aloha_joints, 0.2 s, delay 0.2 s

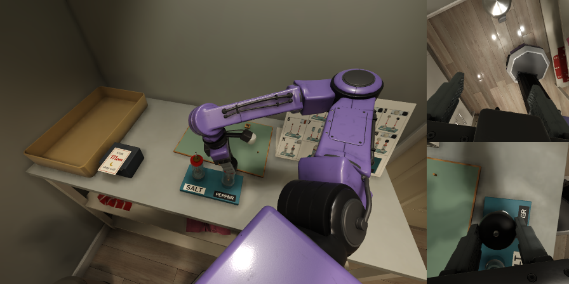R joints 133 75 40 133 -46 -120 45, 326 -333 161, -23 -26 -94, -75 66 0, 48. L joints 170 -17 -49 100 52 -104 -17, 363 434 458, 0 0 -100, 0 -100 0, 94. Torso joints 828. Base. Head -43 50. Camera 106 -53 681, 47 -45 -76, -69 -73 0
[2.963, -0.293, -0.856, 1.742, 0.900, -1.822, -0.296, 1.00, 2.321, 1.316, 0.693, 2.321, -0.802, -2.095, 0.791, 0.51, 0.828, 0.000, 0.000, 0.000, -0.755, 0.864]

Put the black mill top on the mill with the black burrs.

[2.963, -0.294, -0.855, 1.741, 0.900, -1.823, -0.294, 1.00, 2.321, 1.318, 0.693, 2.319, -0.801, -2.094, 0.788, 0.41, 0.828, 0.000, 0.000, 0.000, -0.755, 0.864]
